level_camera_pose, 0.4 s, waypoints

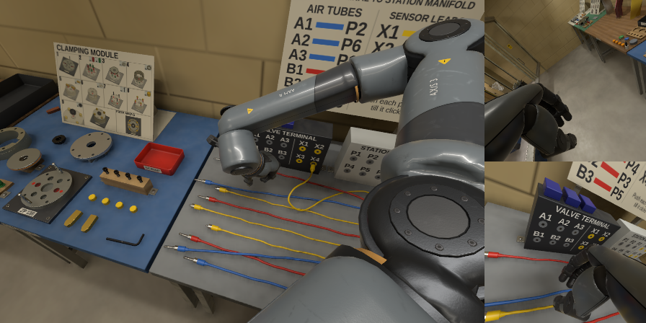R 38 523 406, -12 99 6, 75 5 65, 23, tips 17 27 123, 25 66 124, 6 67 125, -13 40 67. L -542 103 -217, -1 100 0, 99 1 -14, 22, tips 16 -28 124, 25 -66 124, 6 -66 124, -13 -40 66. Base. Head -35 48. Camera 613, 0 74 67, 100 0 0
R509631352488599506575505565023t500500500i500500500m500500500r500500500 L365526196499600500599501486022t500500500i500500500m500500500r500500500 B500500500 E500500

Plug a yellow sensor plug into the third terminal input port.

R490636351491600503540501592023 Lr500500499
